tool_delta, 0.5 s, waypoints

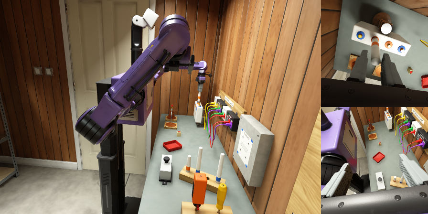R 59 63 672, 12 49 86, 99 0 -14, 94. L 370 325 1573, 0 100 0, 7 0 -100, 29. Base. Camera 642, 1 30 95, 100 -5 0

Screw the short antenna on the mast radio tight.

R500500500 L501501499500500376500 B500500500
